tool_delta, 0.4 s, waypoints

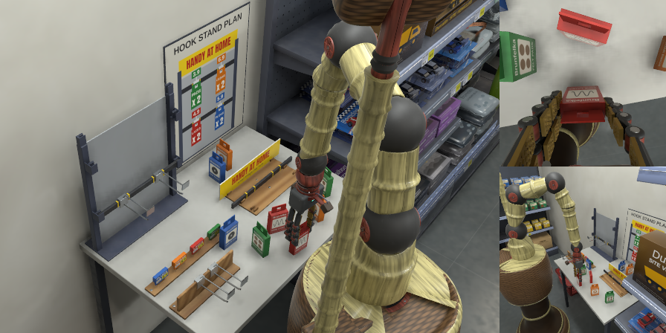R 226 1367 1275, 0 100 0, 74 0 67, 57. Camera 1447, 4 66 75, 100 -6 0

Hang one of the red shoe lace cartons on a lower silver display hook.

R499477439500500499498
